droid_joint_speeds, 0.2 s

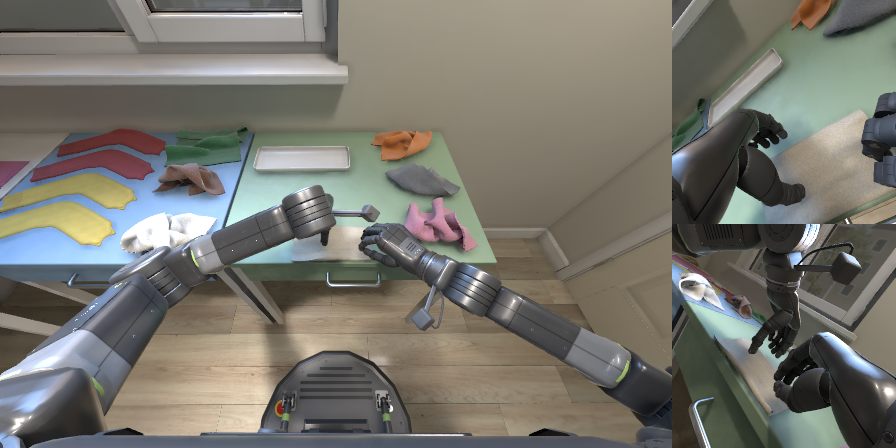R joints 17 54 -44 131 -164 22 -146, 396 -71 807, 38 49 -78, 58 53 61, 0, tips 16 42 122, 21 55 124, 4 57 125, -13 59 121, -28 61 110. L joints 56 20 -64 115 20 -101 67, 464 27 799, 0 0 -100, -100 1 0, 66, tips 15 -6 125, 21 -87 126, 4 -87 125, -13 -88 122, -27 -89 109. Torso joints 214. Base. Head 0 48. Camera 129 -1 1289, 58 0 -82, 0 -100 0

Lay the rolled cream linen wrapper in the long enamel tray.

[0.00, -0.02, -0.01, 0.01, -0.02, 0.02, 0.00, 0.92, 0.000, 0.000, 0.000, 0.000, 0.000, 0.000, 0.000, 0.000, 0.000, 0.000, 0.000, 0.000, 0.000, 0.000, 0.000, 0.00, 0.02, 0.01, 0.00, 0.01, 0.01, -0.01, 0.31, 0.000, 0.000, 0.000, 0.000, 0.000, 0.000, 0.000, 0.000, 0.000, 0.000, 0.000, 0.000, 0.000, 0.000, 0.000, 0.000, 0.000, 0.000, 0.00, 0.00, 0.00]
